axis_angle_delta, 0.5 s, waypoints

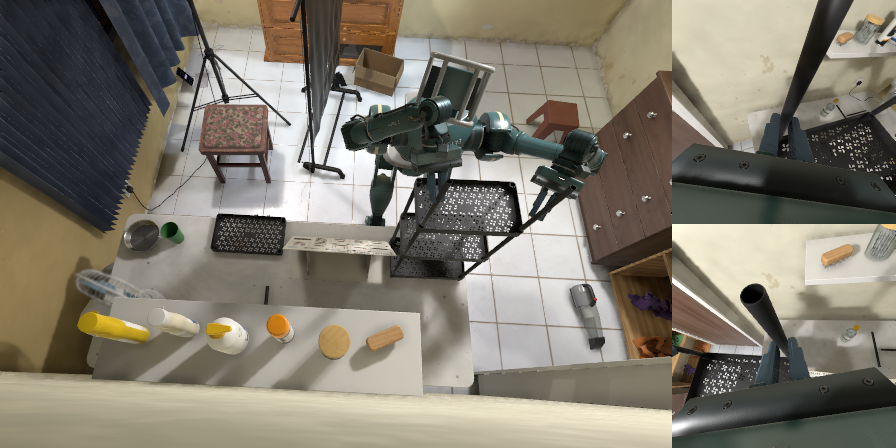R 483 -92 739, 69 19 -70, 27 -96 0, 13. L 479 198 664, 76 -37 -54, -44 -90 0, 13. Base. Camera 932 -335 1582, -39 -1 -92, -6 100 2

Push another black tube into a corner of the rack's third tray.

right position: 0.0 -0.1 -0.6; gripper: 0.0
left position: -0.1 0.2 -0.8; gripper: 0.0
base: 0.0 0.0 0.0
